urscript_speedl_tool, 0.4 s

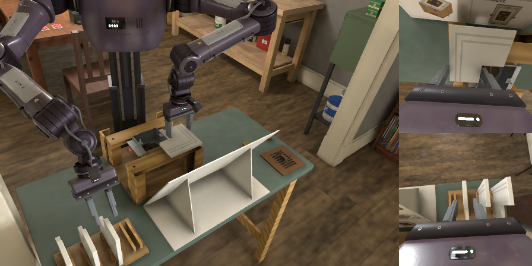R -191 684 484, 30 86 -40, -80 0 -60, 36. L -19 679 860, 0 100 0, -80 0 -60, 76. Base. Camera 846, 5 62 78, 100 -8 0

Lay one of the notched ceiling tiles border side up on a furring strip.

speedl(in_tool([-0.001, 0.000, 0.084, 0.00, 0.00, 0.00]), a=5) # right
rq_move(171) # right
speedl(in_tool([-0.001, 0.002, 0.016, 0.00, 0.00, 0.00]), a=5) # left
rq_move(104) # left
set_base([0.000, 0.000, 0.000])
